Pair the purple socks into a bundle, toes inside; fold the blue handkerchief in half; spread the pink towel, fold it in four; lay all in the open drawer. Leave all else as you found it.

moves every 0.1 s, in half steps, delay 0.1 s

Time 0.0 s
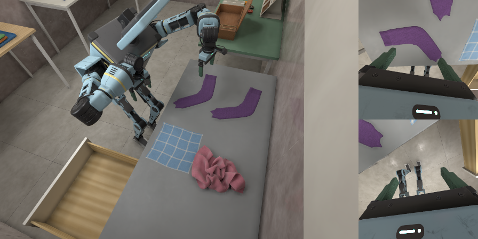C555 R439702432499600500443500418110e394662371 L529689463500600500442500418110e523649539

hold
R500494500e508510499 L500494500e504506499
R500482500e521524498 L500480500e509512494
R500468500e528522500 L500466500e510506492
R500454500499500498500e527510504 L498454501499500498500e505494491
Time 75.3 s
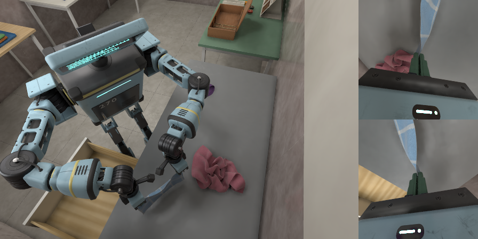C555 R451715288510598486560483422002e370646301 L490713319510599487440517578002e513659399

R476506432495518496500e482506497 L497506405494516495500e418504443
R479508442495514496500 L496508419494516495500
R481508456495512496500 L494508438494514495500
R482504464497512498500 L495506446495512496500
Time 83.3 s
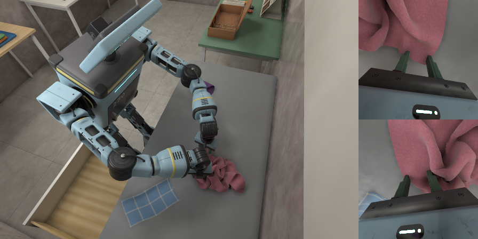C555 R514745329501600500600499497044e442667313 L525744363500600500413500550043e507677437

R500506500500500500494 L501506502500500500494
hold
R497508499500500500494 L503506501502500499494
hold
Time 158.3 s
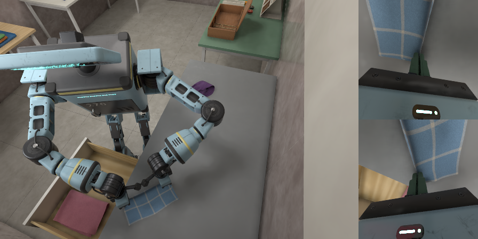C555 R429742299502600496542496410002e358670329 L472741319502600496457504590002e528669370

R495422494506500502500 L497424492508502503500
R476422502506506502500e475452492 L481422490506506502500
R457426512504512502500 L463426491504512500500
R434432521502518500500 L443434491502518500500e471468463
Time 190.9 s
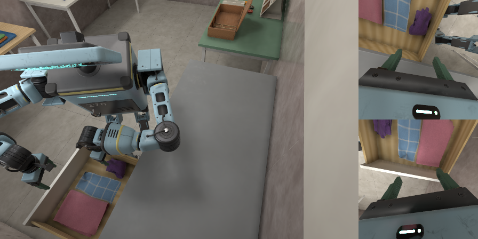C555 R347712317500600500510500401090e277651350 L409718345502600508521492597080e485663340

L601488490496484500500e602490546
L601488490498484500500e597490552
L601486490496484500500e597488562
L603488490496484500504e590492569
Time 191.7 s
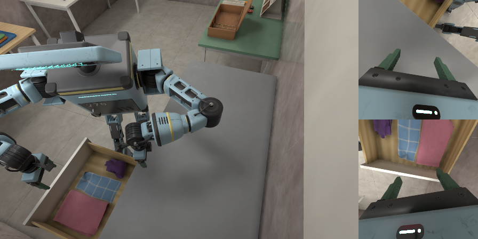C555 R347712317500600500510500401090e277651350 L454712341500600502496498600088e526659367

L549494495498492500500
hold
hold
L498500500
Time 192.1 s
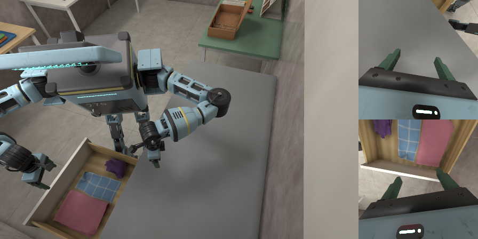C555 R347712317499600500510500401090e277651350 L465711340499600500490500599088e533659376

hold
hold
hold
hold
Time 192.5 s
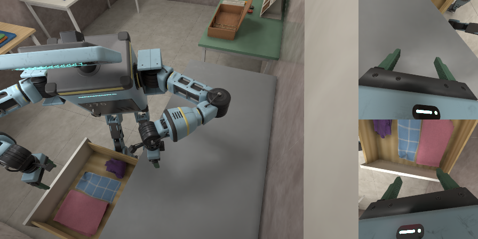C555 R347712317499600500510500401090e277651350 L465711340500600500490500600088e533659376

hold
hold
hold
hold
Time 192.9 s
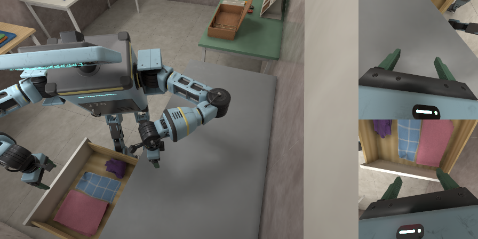C555 R347712317499600500510500401090e277651350 L465711340500600500490500600088e533659376

done
